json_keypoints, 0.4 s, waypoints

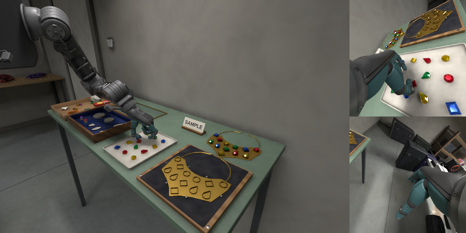R 383 70 203, 0 0 -100, 100 0 0, 96, tips 15 -12 123, 21 106 124, 4 106 125, -13 107 122. L 310 491 21, -1 0 -100, -57 -82 1, 18, tips 17 -24 107, 17 -70 108, 6 -43 74, -10 -40 66. Base. Camera 948 322 394, -83 40 -39, 44 90 -2
{"right": {"points": [383.3, 70.2, 323.3, 325.4, 70.2, 203.3, 441.4, 70.2, 203.3], "thumb": [14.9, -12.0, 123.1], "index": [21.1, 105.6, 124.2], "middle": [3.9, 106.3, 125.3], "ring": [-12.5, 106.7, 121.6]}, "left": {"points": [311.1, 491.3, 141.0, 299.4, 475.1, 21.2, 321.0, 506.6, 20.9], "thumb": [17.1, -23.9, 106.7], "index": [16.8, -70.5, 107.8], "middle": [6.0, -43.5, 74.0], "ring": [-9.9, -40.3, 66.1]}, "base": [0.0, 0.0, 0.000]}

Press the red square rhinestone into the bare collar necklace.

{"right": {"points": [382.9, 69.7, 323.1, 324.8, 69.7, 203.1, 440.8, 69.6, 203.1]}, "left": {"points": [297.8, 472.5, 137.9, 285.7, 457.0, 18.0, 307.8, 488.3, 17.9], "thumb": [17.2, -23.3, 106.9], "index": [17.4, -69.9, 107.7], "middle": [6.0, -42.8, 74.3], "ring": [-10.1, -40.3, 66.7]}}
